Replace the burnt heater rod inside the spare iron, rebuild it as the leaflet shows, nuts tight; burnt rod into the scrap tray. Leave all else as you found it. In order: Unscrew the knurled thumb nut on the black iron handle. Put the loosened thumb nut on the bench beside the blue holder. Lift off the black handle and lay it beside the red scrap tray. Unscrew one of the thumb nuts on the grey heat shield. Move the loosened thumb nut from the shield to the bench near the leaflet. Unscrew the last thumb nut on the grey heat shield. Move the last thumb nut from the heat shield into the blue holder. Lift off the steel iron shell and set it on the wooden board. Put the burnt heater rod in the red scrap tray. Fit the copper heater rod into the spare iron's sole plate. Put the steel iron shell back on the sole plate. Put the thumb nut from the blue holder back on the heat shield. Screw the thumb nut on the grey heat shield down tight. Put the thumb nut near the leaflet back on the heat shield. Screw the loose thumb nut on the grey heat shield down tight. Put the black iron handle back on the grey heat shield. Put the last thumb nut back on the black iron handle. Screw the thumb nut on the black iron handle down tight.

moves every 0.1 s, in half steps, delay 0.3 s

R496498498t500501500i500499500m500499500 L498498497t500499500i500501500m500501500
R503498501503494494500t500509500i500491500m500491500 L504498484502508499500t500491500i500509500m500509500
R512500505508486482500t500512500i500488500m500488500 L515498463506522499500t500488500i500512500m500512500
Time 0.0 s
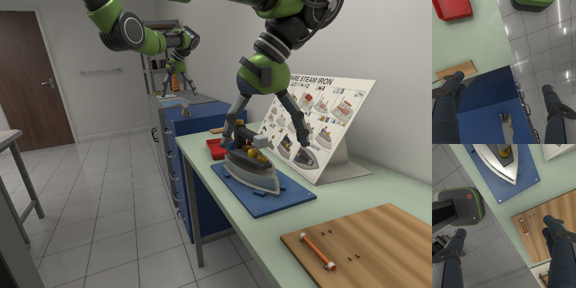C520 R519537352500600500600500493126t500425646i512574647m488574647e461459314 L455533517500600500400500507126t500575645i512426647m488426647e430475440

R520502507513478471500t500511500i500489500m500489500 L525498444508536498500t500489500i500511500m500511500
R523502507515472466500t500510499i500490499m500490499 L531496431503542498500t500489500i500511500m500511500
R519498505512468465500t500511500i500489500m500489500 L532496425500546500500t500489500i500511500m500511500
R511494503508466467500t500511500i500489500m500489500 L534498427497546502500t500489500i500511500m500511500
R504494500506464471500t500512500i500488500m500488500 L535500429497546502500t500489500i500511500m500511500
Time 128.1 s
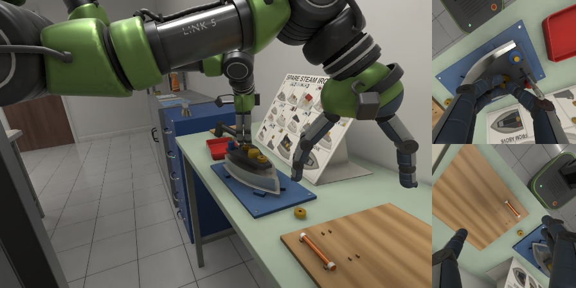C520 R544542324500600500406500534126t500428645i512571647m488571646e442494316 L517557410500600500526500597003t500511646i512491646m488491646e429487411

L498498501500592500500
L497500502500628500500
L497498502501640497500
L498498504500638496500
L499498503500632496500
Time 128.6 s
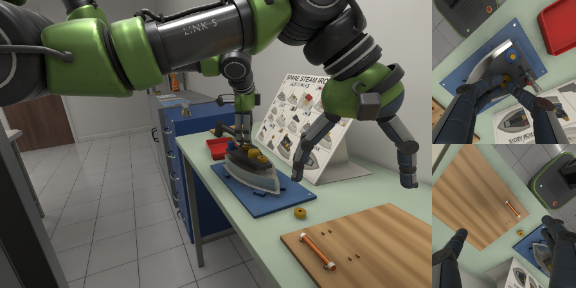C520 R544543324500600500406500534126t500428645i512571647m488571646e442494316 L517557410499600499545501589003t500511646i512491646m488491646e426489412

L502502503500600496500
L503512501500558496500
L501514502499498498500
L498510501499442498500
L496506500500402500500
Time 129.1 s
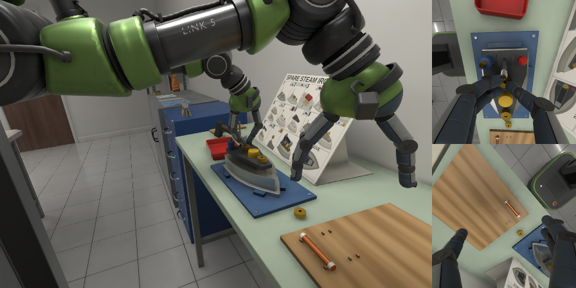C520 R544542324500600500406500534126t500428645i512571647m488571646e442494317 L517557410499600500599501517003t500511646i512491646m488491646e415492416

L497506499500376500500m500500501
L497506499500362500500t500499499i500498501m500499501
L497506499502354499500t500498499
L498502501503368498500i500497501
L498494501504410500500
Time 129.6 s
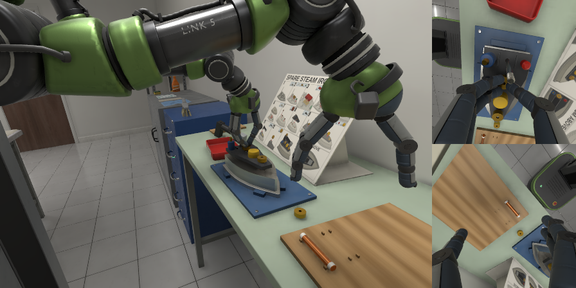C520 R544542324500600500406500534126t500428645i512571647m488571646e442494317 L517558410499600499587501549003t500512646i512492646m488491646e418491415

L498488501503470501500t500497499i500496502m500498502
L497488499501542502500
L497490499500598500500i500500501m500499500
L494496501500630500500t500500501i500501499m500501499
L495496503501638497500
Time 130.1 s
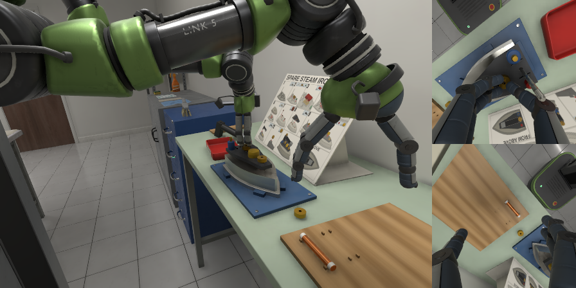C520 R544543324500600500406500534126t500428645i512571647m488571646e442494317 L517558410500600500532500595004t500511645i512489647m488490647e427488411

L498498504500636496500t500501500i500501499
L502498503500624496500
L505506504500588496500
L502514503500542496500
L498514501499480498500
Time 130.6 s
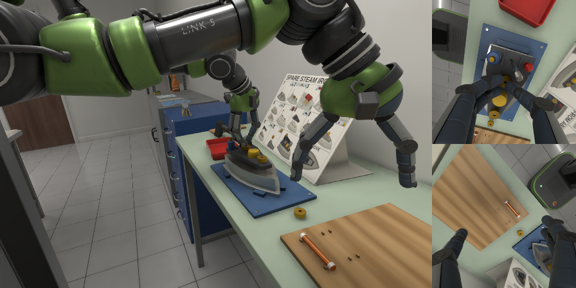C520 R544542324500600500406500534126t500428645i512571647m488571646e442494316 L516557410498600500590502543003t500510646i512490646m488490647e417492415

L496508500499430498500
L497508499500392500500
L497506499500370500500t500499500
L500506500502358499500
L500506500502352499500t500498500i500498502m500498502
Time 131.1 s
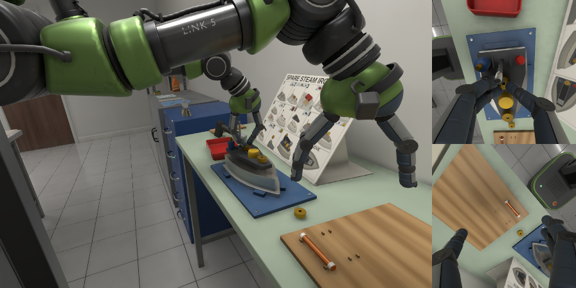C520 R544542324500600500406500534126t500428645i512571647m488571646e442494317 L517558410499600500597501522003t500512645i512491646m488491646e415492416

L500500500503380498500i500497502
L498492501504424500500t500497500
L498488501503494501500m500497502
L498490501500562500500
L497492499500610500500m500499500
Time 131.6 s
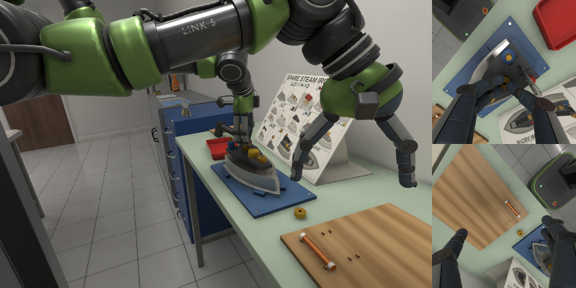C520 R544542324500600500406500534126t500428645i512571647m488571646e442494317 L517558410500600499540501592003t500512646i512492646m488492646e427488412

L497494502499634498500t500500499i500501499m500501499
L497496502501638497500t500501500
L499496505500636496500
L502500503500616496500
L502508503500576496500
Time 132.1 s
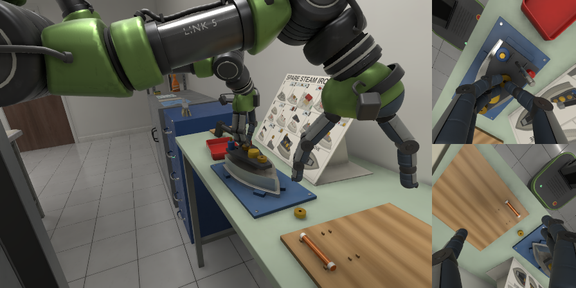C520 R544542324500600500406500534126t500428645i512571647m488571646e442494316 L517557410498600499571502571003t500509646i512490647m488490647e421490413

L501514502500522496500
L498512501499462498500
L496508500500416500500
L496508500501384502500
L496508500501366502500t500501500
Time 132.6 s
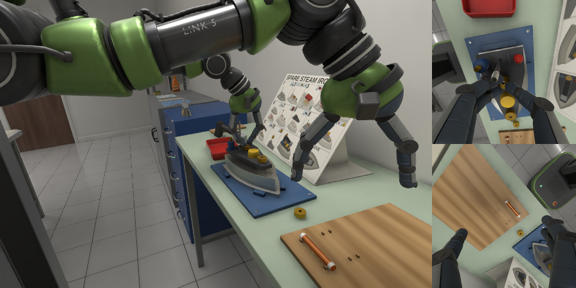C520 R544542324500600500406500534126t500428645i512571647m488571646e442494316 L517558410500600500600500509002t500510645i512491646m488490647e414492417

L497508502503356501500
L495508503503356501500
L495500503503392501500t500501501
L495490503503438501500
hold
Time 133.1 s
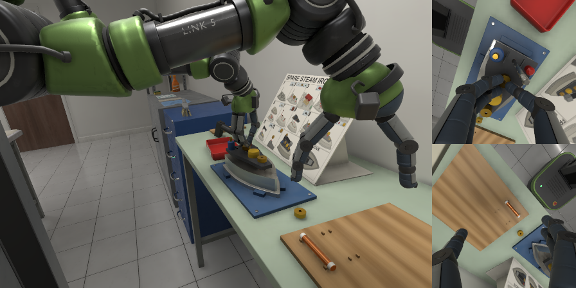C520 R544542324500600500406500534126t500428645i512571647m488571646e442494317 L518558410500600499567501574003t500510645i512491646m488490647e422490413

L495490503t500501501
hold
Lt500499500
hold
hold
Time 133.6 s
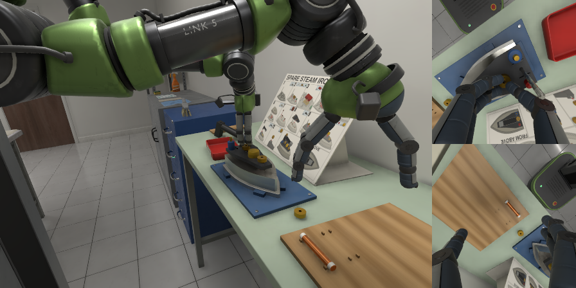C520 R544542324500600500406500534126t500428645i512571647m488571646e442494317 L517557410500600500526500597004t500512646i512491646m488490647e429487411

L498498501500546500500
L498498501500592500500
L496498500500628500500
L496498500499640498500
L497498502498638497500
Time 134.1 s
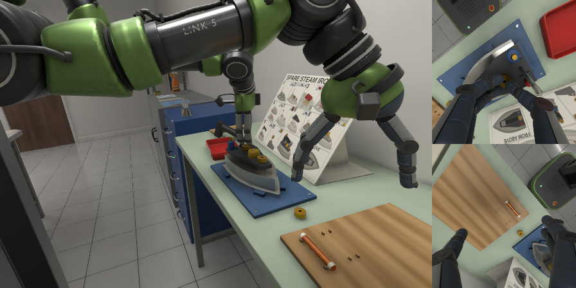C520 R544542324500600500406500534126t500428645i512571647m488571646e442494316 L517557410499600500537500593003t500511646i512491646m488490647e428488411

L499498503500632496500
L502504503500600496500
L504512502500558496500
L501514502499498498500
L498510501499442498500
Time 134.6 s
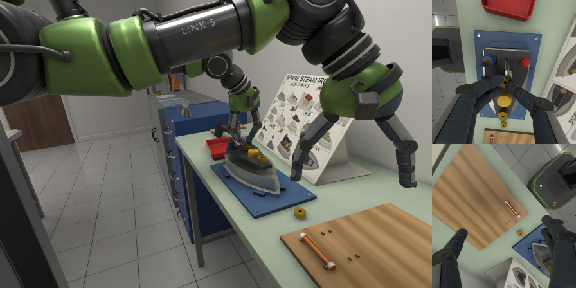C520 R544542324500600500406500534126t500428645i512571647m488571646e442494316 L517557410498600500597502523003t500511646i512491646m488490647e416492416

L496508500500400500500
L496508500500374500500t500502500
L496508500500362500500
L497508502502354499500
L497504502503370501500t500501501
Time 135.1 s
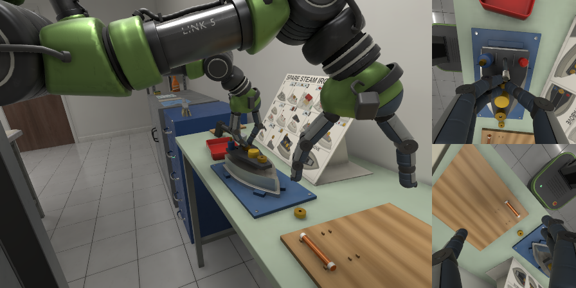C520 R544542324500600500406500534126t500428645i512571647m488571646e442494316 L517558410500600499591501541002t500510645i512491646m488491647e416492416

L495496503503410501500
L495490503503472501500
L494490501501542502500
L496490500500596500500
L497494502500628500500t500499500
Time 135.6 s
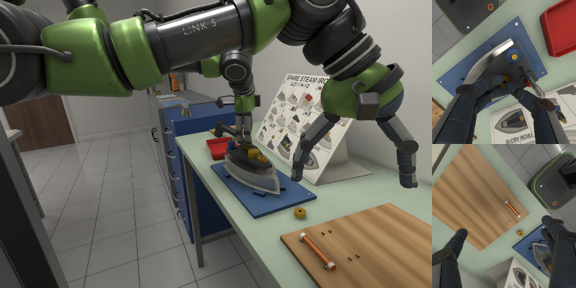C520 R544543324500600500406500534126t500428645i512571647m488571646e442494317 L518558410500600499530500595003t500511645i512491646m488491647e428488411

L497496502501638497500
L499498503501636497500
L502498503500626496500
L502506503500588496500
L502514503500542496500
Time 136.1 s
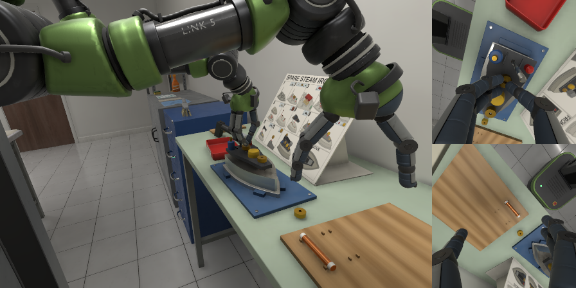C520 R544542324500600500406500534126t500428645i512571647m488571646e442494316 L517557410498600500590502544003t500511646i512491646m488491647e417492415

L498514501499480498500
L496508500500430500500
L496508500500392500500
L496508500500370500500
L497508502500358500500t500501500
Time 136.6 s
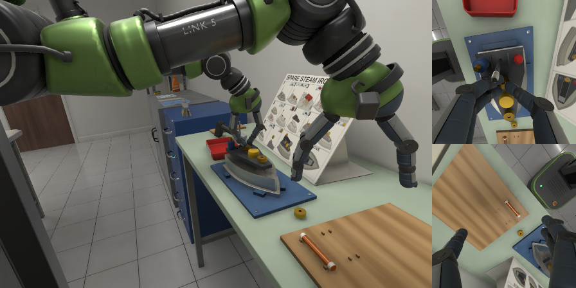C520 R544542324500600500406500534126t500428645i512571647m488571646e442494316 L517558410500600500599500516002t500510645i512491646m488491647e414492416

L495508503501352502500
L495502503503380501500
L495492503503424501500t500500501
L494490501
hold
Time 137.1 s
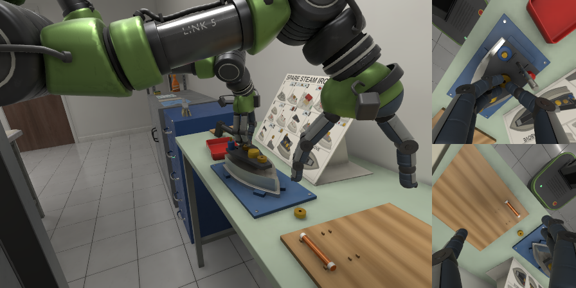C520 R544542324500600500406500534126t500428645i512571647m488571646e442494317 L518558410500600499547501588003t500511645i512491646m488491647e424489413

L497492502
hold
hold
hold
L498498501500506500500i500499501m500499500
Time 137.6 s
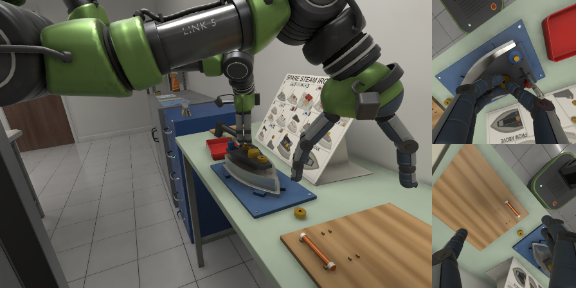C520 R544542324500600500406500534126t500428645i512571647m488571646e442494316 L517557410500600500526500597003t500511646i512491646m488490647e429488411

L498498501500542500500t500509500i500490501m500491500
L498498501500582500500t500515500i500485500m500485500
L497498502500612500500
L497496502500626500500
L497496502499630498500
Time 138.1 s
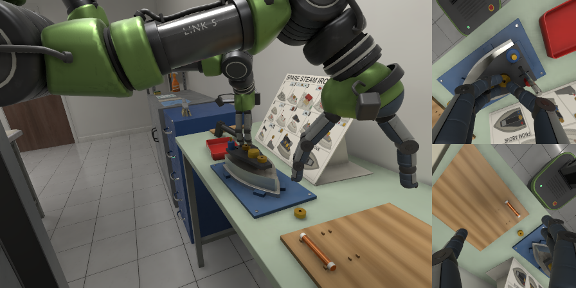C520 R544542324500600500406500534126t500428645i512571647m488571646e442494316 L517557410500600500537500593011t500515646i512486647m488486647e428488411

L499496503501624497500
L502496503500588496500
L502498503500548496500
L501508502
L503520501
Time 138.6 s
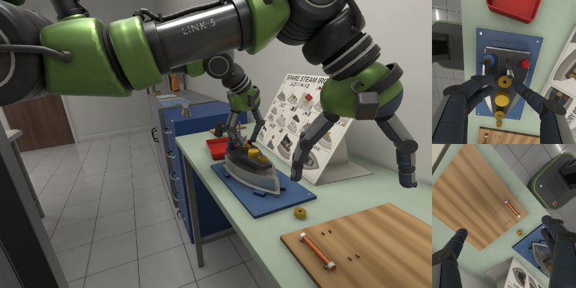C520 R544542324500600500406500534126t500428645i512571647m488571646e442494316 L517557410498600500595502531033t500526646i512476646m488476647e416492415

L500524500
L500520500
L498514501
hold
hold
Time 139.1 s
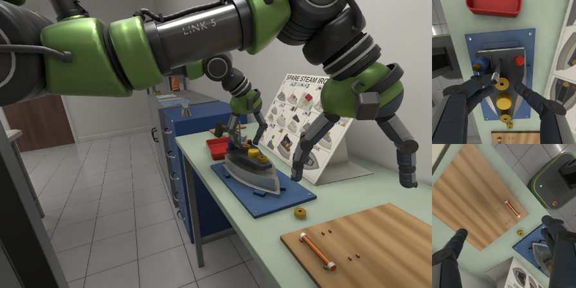C520 R544542324500600500406500534126t500428645i512571647m488571646e442494317 L518559411500600500598500518033t500526646i512476646m488475647e415492416

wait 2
Lt500494500i500505500m500505500
hold
Lt500494500m500506500
Lt500494500i500505500m500506500
Lt500494500i500505500m500506500
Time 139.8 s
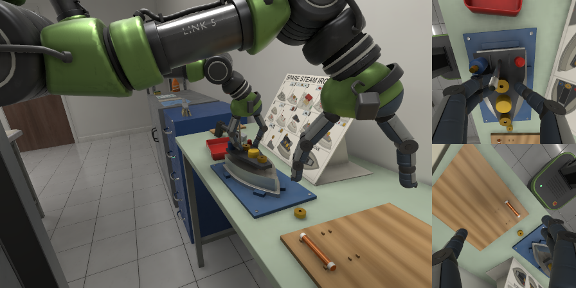C520 R544542324500600500406500534126t500428645i512571647m488571646e442494316 L518561411500600500598500518032t500525646i512476646m488476647e416492416

Lt500494500i500499500m500500499
Lt500498499i500501499m500503499
Lt500494497i500505498m500506498
Lt500490495i500510497m500511497
Lt500487495i500512497m500513496
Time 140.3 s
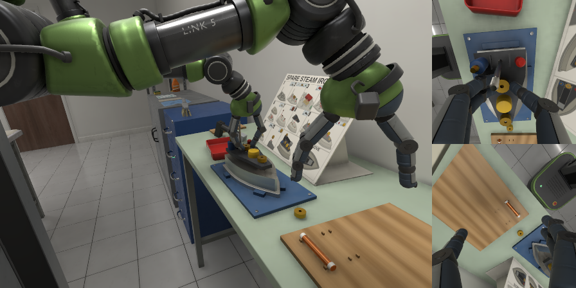C520 R544542324500600500406500534126t500428645i512571647m488571646e442494316 L518561411500600500598500518019t500517646i512480647m488481647e416492416

L498498501500486500500t500488495
L498496501500458500500i500510497
L498496501500430500500
L498496501502416499500
L498496501502410499500
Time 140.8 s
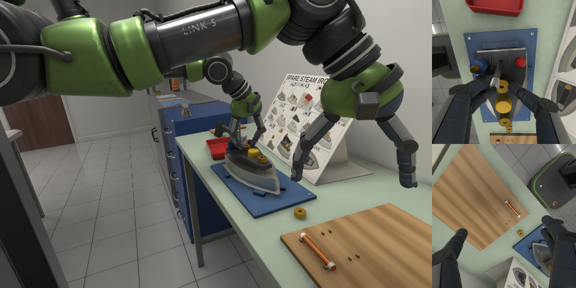C520 R544542324500600500406500534126t500428645i512571647m488571646e442494317 L518561411499600500598501522015t500515645i512483646m488483647e416492416

L497496502502408499500
L498494501502424499500
L498494501502452499500
L498492501
hold
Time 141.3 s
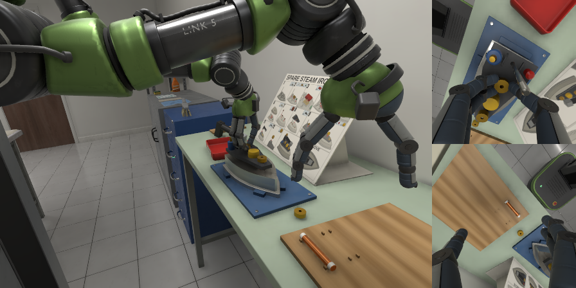C520 R544542324500600500406500534126t500428645i512571647m488571646e442494317 L518560411500600500568500573015t500515645i512483646m488483647e421490414

hold
hold
hold
hold
L498494501
L498486501
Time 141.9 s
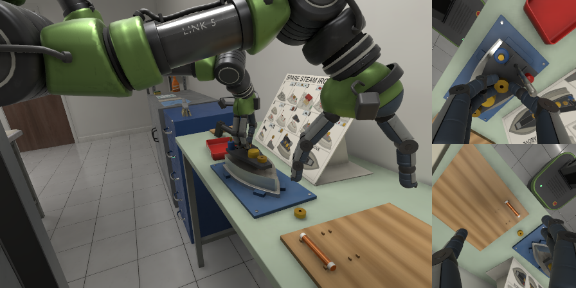C520 R544542324500600500406500534126t500428645i512571647m488571646e442494316 L518560411500600500557500582015t500515645i512483646m488483647e424489413

L498478501
L497468499
L497446499
L498420501
L501398513498502501500
L506390529498504501500
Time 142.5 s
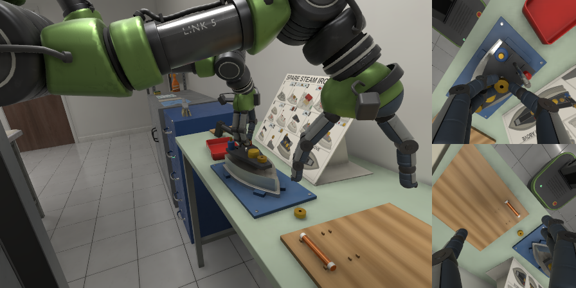C520 R544542324500600500406500534126t500428645i512571647m488571646e442494316 L518556411500600500557500582015t500515645i512483646m488483647e423490413

L517410564
L525440594500504500500
L532472618
L537488629500504500500
L539496633
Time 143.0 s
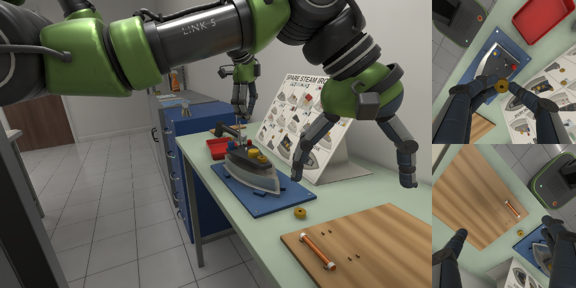C520 R544542324500600500406500534126t500428645i512571647m488571646e442494316 L520537417500600500558500581015t500515645i512483646m488483647e424490414

L535504630502504499500
L531528616502504499500
L524560595502504499500
L516594563
L507616531502504499500
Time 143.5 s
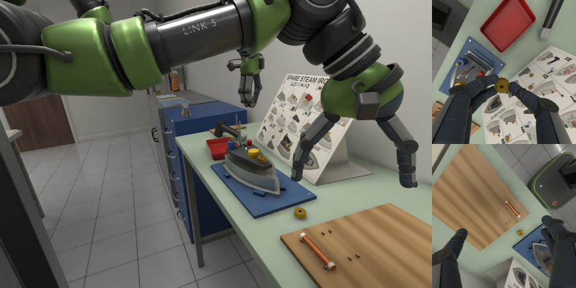C520 R544542324500600500406500534126t500428645i512571647m488571646e442494316 L528535443499600499560501580015t500515645i512483646m488483647e430487421

L501630509
L497634499501504497500
L496628498
L496616498
L496596498
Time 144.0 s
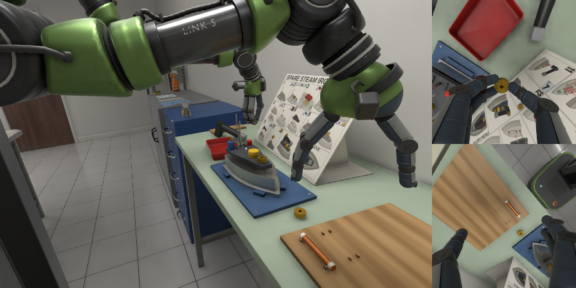C520 R544542324500600500406500534126t500428645i512571647m488571646e442494316 L531556454499600500562501578015t500515645i512483646m488483647e436484426

L495574496
L495548496500502500500t500490496i500510496
L496528498
L497516499
L496512498
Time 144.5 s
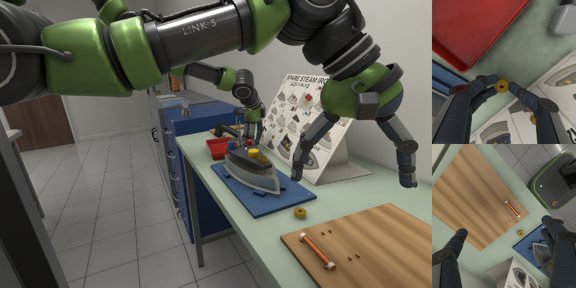C520 R544542324500600500406500534126t500428645i512571647m488571646e442494316 L531578454500600500563500578015t500515645i512483646m488483647e445479427

L497508499
hold
hold
hold
hold
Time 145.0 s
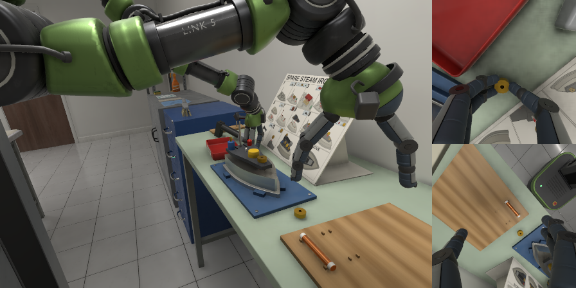C520 R544542324500600500406500534126t500428645i512571647m488571646e442494316 L531581454499600500564500577015t500516645i512484646m488483646e450476428

L498498501
hold
hold
hold
L497498499
hold
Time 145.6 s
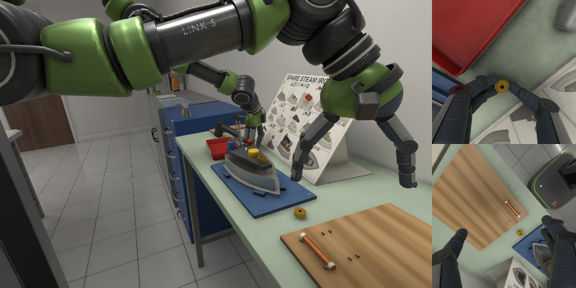C520 R544542324500600500406500534126t500428645i512571647m488571646e442494316 L531581454499600500564500577015t500516645i512484646m488483646e450475428

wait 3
Lt500494498i500504499m500505498
Lt500501500i500501500m500501500
Lt500502500i500499500m500499500
Lt500503500i500497500m500497500
Lt500503500i500496500m500496500
Lt500508500i500491500m500492500
Lt500508500m500493500
Li500495500
hold
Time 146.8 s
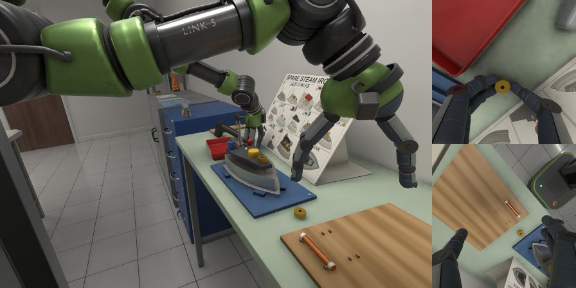C520 R544542324500600500406500534126t500428645i512571647m488571646e442494316 L531581454499600500564500577021t500519645i512481646m488480647e450475428

hold
L496494500
L496488500
L494476501
L493466500
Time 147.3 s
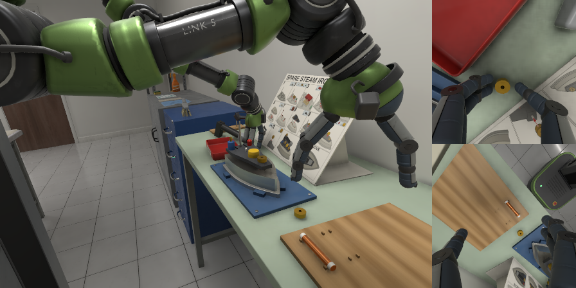C520 R544542324500600500406500534126t500428645i512571647m488571646e442494316 L531581454499600500564500577036t500527645i512474646m488474647e450475428

L495444499
L496418498499504498500
L497392499499510498500
L497376499500516500500
L501376486500522500500
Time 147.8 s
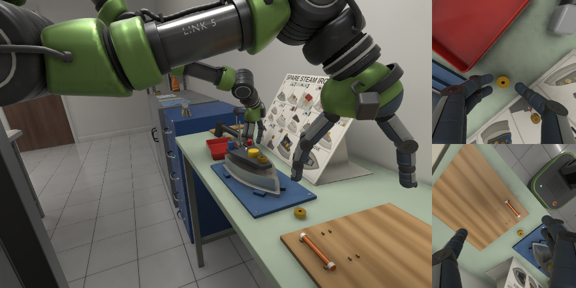C520 R544542324500600500406500534126t500428645i512571647m488571646e442494316 L530575454500600500564500577036t500527645i512474646m488474647e444480427

L506386459500526500500
L515412426500528500500
L519446398501528502500
L515474380499526503500
L504492370498524501500
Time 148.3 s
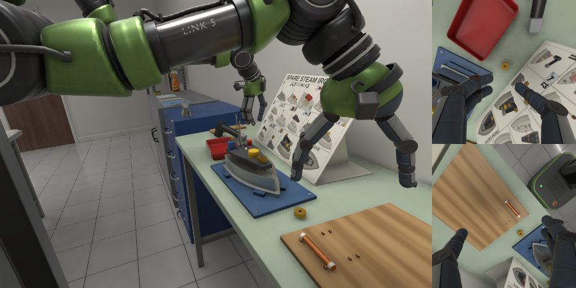C520 R544542324500600500406500534126t500428645i512571647m488571646e442494316 L532549448501600500575499567036t500527645i512474646m488474647e433486424

L493496365498524501500
L479500366500524500500
L473500367500524500500
L469500369499522498500
L469500369497522499500
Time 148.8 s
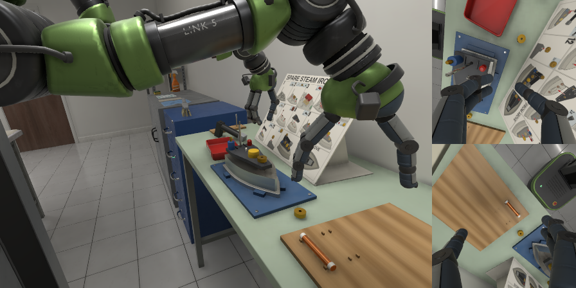C520 R544542324500600500406500534126t500428645i512571647m488571646e442494316 L533546425500600500585500553036t500527645i512474646m488474647e432486418

L470504374498522501500
L474512392498522501500
L481526421498520501500
L488536452498516501500
L491538477
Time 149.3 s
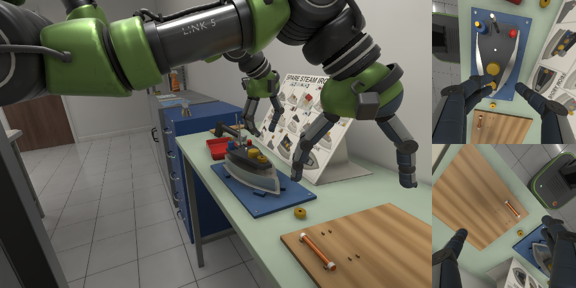C520 R544542324500600500406500534126t500428645i512571647m488571646e442494316 L528547398500600501592500539036t500527645i512474646m488474647e427488411

L495530491499506498500
L497518499499504498500
hold
hold
hold
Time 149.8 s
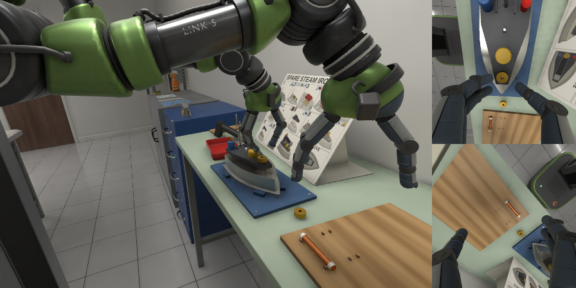C520 R544542324500600500406500534126t500428645i512571647m488571646e442494317 L526554389500600500595500531036t500527645i512474646m488474647e427488409

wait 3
L496514500
L494528501
L494536501
L496532500
L497524499
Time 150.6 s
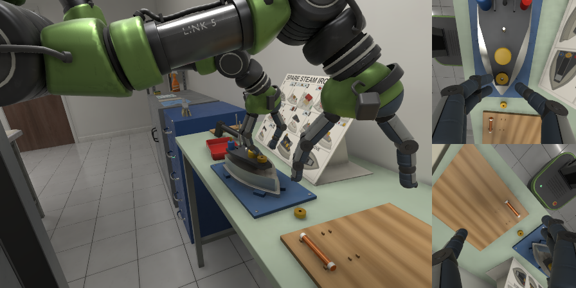C520 R544542324500600500406500534126t500428645i512571647m488571646e442494316 L526556389500600500595500530036t500527645i512474646m488474647e427488409

L497518499
hold
hold
hold
hold
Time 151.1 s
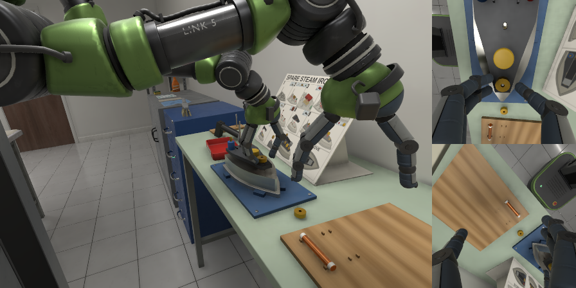C520 R544542324500600500406500534126t500428645i512571647m488571646e442494316 L525562389500600500595500530036t500527645i512474646m488474647e427488408

Lt500496500i500504500m500505500
hold
Lt500496500m500505500
Lt500496501i500504501m500505500
Lt500496501i500504501m500505500
Lt500495500i500504500m500505500
Lt500494500i500505500m500505500
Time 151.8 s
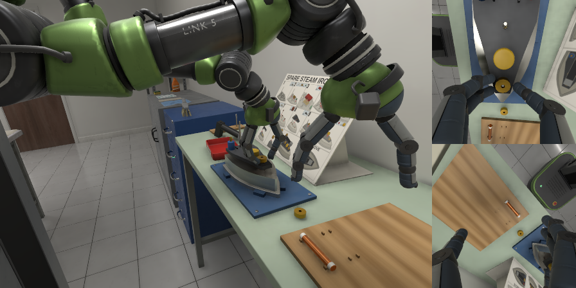C520 R544542324500600500406500534126t500428645i512571647m488571646e442494316 L525562389500600500595500530029t500524645i512477646m488478647e427488408

Lt500494500i500506500m500505500
Lt500499500m500501500
Lt500492497i500505498m500506498
Lt500479489i500516493m500517493
Lt500467480i500525487m500526487
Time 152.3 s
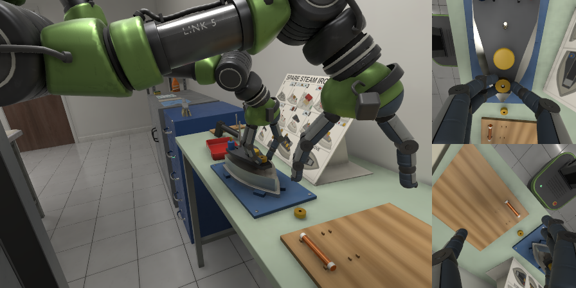C520 R544542324500600500406500534126t500428645i512571647m488571646e442494316 L525562389500600500595500530018t500518647i512482647m488483647e427488408

L498498501500490500500t500465479i500527487m500528486
L497498502500472500500t500467480i500528486
L497496502500456500500
L497496502502446499500
L497496502502442499500
L497496502501442497500
